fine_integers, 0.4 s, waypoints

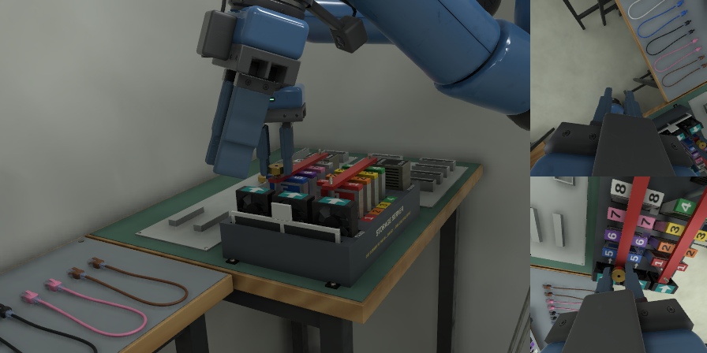R 475 192 131, 0 -1 -100, -92 -39 0, 25. L 322 503 238, 22 26 -94, 77 -64 -1, 25. Base. Camera 48 850 352, 54 -79 -29, -84 -55 -7
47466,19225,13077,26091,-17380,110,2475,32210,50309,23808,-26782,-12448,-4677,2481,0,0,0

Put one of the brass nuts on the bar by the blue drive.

47435,19335,13059,18054,-25726,121,3975,32176,50347,23799,-26785,-12452,-4679,2481,4,9,3
